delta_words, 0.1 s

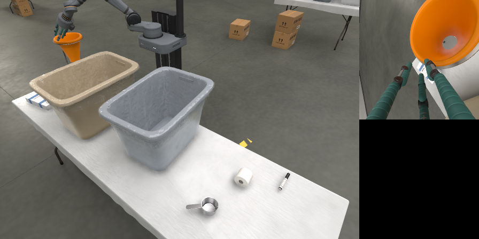R -931 641 1764, -62 75 22, 62 31 72, 42. Base. Camera 1898, -1 64 77, 100 2 0

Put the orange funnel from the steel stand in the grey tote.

R left 26 down 6 away 14 tipnear 1 cw 2 tipleft 1 open 1 B500500500
